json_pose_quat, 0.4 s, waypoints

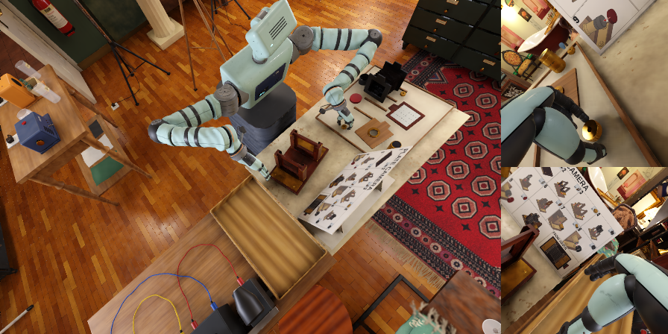R 458 -342 254, 0 0 -100, 99 17 0, 81, tips 13 -10 103, 18 89 104, 3 90 105. L 488 162 22, 0 0 -100, -99 -15 0, 22, tips 12 -15 105, 13 -63 105, 5 -37 62. Base. Camera 800 -466 1037, -43 13 -89, 64 74 -20
{"right": {"position": [0.458, -0.342, 0.254], "rotation": [0.001, 0.643, 0.766, 0.000], "gripper": 0.081, "thumb": [0.013, -0.010, 0.103], "index": [0.018, 0.089, 0.104], "middle": [0.003, 0.090, 0.105]}, "left": {"position": [0.488, 0.162, 0.022], "rotation": [0.000, 0.759, -0.651, -0.002], "gripper": 0.022, "thumb": [0.012, -0.015, 0.105], "index": [0.013, -0.063, 0.105], "middle": [0.005, -0.037, 0.062]}, "base": [0.000, 0.000, 0.000]}

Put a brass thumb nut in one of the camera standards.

{"left": {"gripper": 0.010, "thumb": [0.012, -0.025, 0.105], "index": [0.013, -0.056, 0.105]}}
